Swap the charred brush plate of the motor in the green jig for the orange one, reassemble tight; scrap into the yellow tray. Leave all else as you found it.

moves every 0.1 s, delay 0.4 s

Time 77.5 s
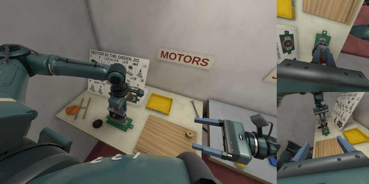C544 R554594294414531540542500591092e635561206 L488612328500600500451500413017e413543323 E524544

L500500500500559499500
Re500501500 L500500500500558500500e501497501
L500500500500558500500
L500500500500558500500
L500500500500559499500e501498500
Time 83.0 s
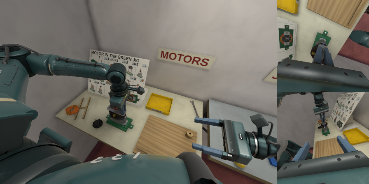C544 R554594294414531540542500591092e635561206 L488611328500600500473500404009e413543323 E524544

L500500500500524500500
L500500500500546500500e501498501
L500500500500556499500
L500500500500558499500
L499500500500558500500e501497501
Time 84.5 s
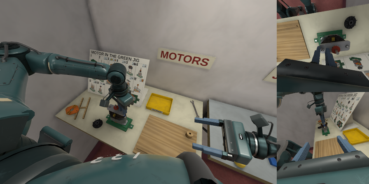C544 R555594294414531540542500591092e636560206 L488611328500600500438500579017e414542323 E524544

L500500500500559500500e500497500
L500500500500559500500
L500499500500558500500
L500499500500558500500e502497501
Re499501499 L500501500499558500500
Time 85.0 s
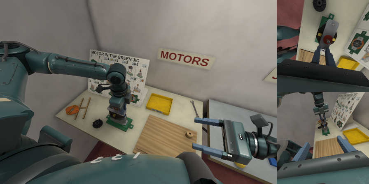C544 R555594294414531540542500591092e636560206 L488611328500600501531499595017e414541323 E524544

L500501500499558499500e501496500
L500500500500558499500
L501499500500559499500
L500501500500555500483
L500500500500534500500
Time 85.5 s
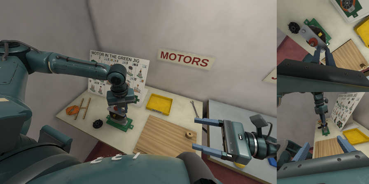C544 R554594294414531540542500591092e635561206 L488612328500600500600500506017e414540324 E524544

L500500500500512500500
hold
L500500500500496500500
L500500500500476500500
L500499500500454500500e498500499
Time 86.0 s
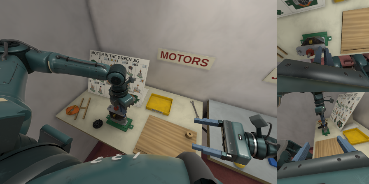C544 R554594294414531540542500591092e635561206 L488612328500600500571500430010e414540323 E524544

L500499500500443500500
L500499500500442501500e499500500
L500499500500442501500
L500499500500441501500
L500499500501442501500e501499501
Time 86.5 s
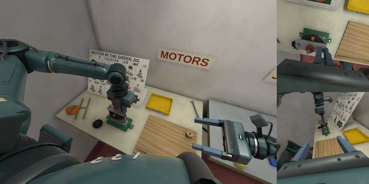C544 R554594294414531540542500591092e635561206 L488611328500600500594500467009e414540323 E524544

L500499500501442501500
L500499500500442501500
L500499500500442500500e501499500
L500499500500442500500
L500499500500441501500
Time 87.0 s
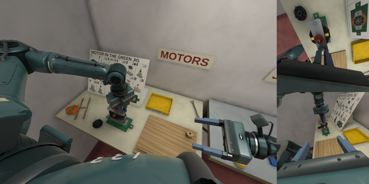C544 R555594294414531540542500591092e635562206 L488612328500600501573500568009e414541323 E524544

L500499500500441501500
L500499500500442501500
Re501500500 L500498500500441500500e500499500
L500498500500441500500
L500498500500442501500
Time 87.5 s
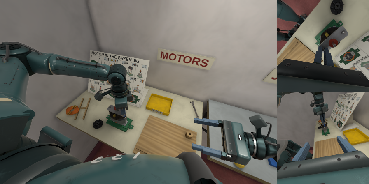C544 R555595294414531540542500591092e635562206 L488612328500600500473500596009e414542323 E524544

L500498500500442501500
L500498500500442501500e499499499
L500498500500442501500
L500498500500442501500
L500498500501442501500e500499500
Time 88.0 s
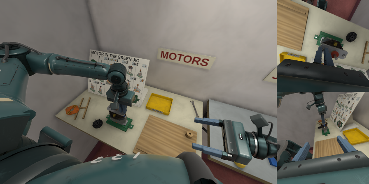C544 R555594294414531540542500591092e636561206 L488611328500600499402500520009e414542323 E524544

L500498500501441501500
L500498500500445501500
L499501500500465500500
L499501500500488500500
hold
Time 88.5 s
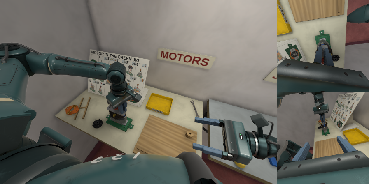C544 R555593294414531540542500591092e636560206 L488611328500600499428500430009e413543323 E524544

hold
L501492500500506500500
L502484500500514500500
L508483499500528500500e506490504
L516490498500542500500e515492509
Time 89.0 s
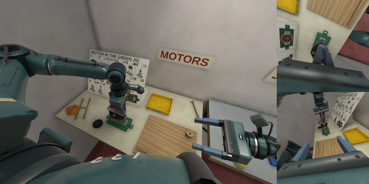C544 R554594294414531540542500591092e636561206 L488611328500600500473500404009e413543323 E524544

L527502498500550500500e526498515
L534514498499552500500e536506519
Re499499500 L538520497499552500500e541507518
L539522497500552499500e542507516
L539522497500553499500e541509512
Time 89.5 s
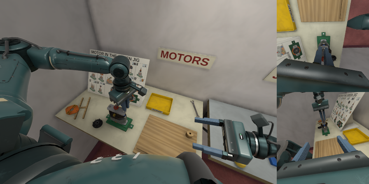C544 R555593294414531540542500591092e636560206 L493604328500600500431500428009e416539325 E524544

L539521497500553499500e542510509
L538521497500552499500e542512506
L538521497500552499500e540509504
L537521497500552499500e539510501
L538521498500552499500e541512498
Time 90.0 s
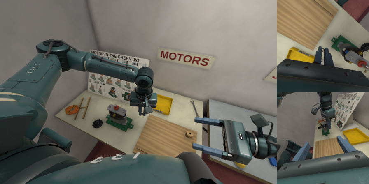C544 R554593294414531540542500591092e635561206 L513616326499600499402499518009e438543333 E524544

L534523498500552499500e537512496
L528527498500551500500e530513495
L517525499500542500500e521513495
L508522499500531499500e512512496
L502518500500518499500e503507498
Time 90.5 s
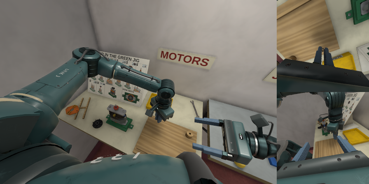C544 R554594294414531540542500591092e635561206 L534628324499600500460500591009e461550335 E524544

L500512500e501505499
L500506500
hold
hold
L500501500
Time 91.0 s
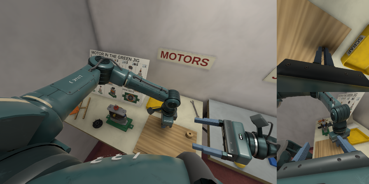C544 R555594294414531540542500591092e635561206 L541639324500600500517500599009e471556333 E524544

L500500500500499500510
hold
hold
hold
hold
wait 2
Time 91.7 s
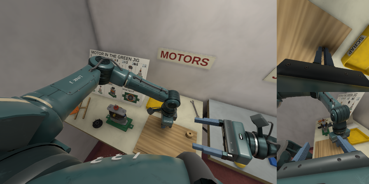C544 R554594294414531540542500591092e635561206 L541639324500600501517500599009e471556333 E524544

hold
L499498500500501500500
L499489500500505500500
L496478501500511500500
L484470503500521500500
L471466505500530500500
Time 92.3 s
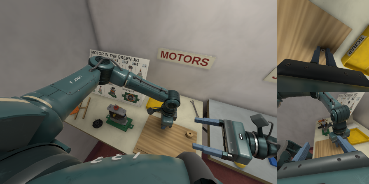C544 R555594294414531540542500591092e635561206 L541639324500600500517500599019e471556333 E524544

L460468507499534500500
L454472508499535500500e452477502
Re500499501 L452474508500535500500e449478498
L451474508500535500500e449480493
L451474508499535500500
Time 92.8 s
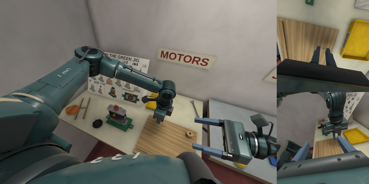C544 R555594294414531540542500591092e635561206 L532626325500600501551499586019e463549335 E524544

L452474508499535500500
L453475508500535501500
L452476508500535501500
L450480509500535500500
L449487509500535500500
